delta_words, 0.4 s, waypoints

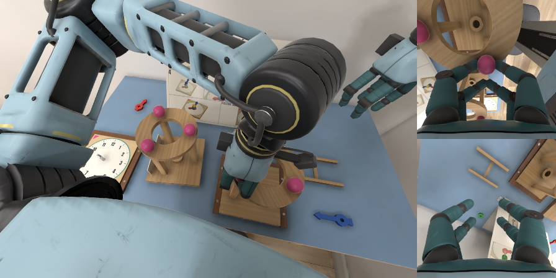R 343 267 258, 0 100 0, -94 0 -34, 40, tips 18 -29 131, 19 28 131, -19 27 130, -19 -28 131. L 53 318 115, -8 100 2, -25 0 -97, 21, tips 19 18 130, 19 -19 131, -19 -5 126, -19 5 126. Head 21 58. Camera 517, 0 85 53, 100 0 0

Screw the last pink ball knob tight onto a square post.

R right 0 tipaway 0t500500500i500500500m500500500r500500500 L away 3 cw 9 close 15t500475489i500538478m500522486r500478486
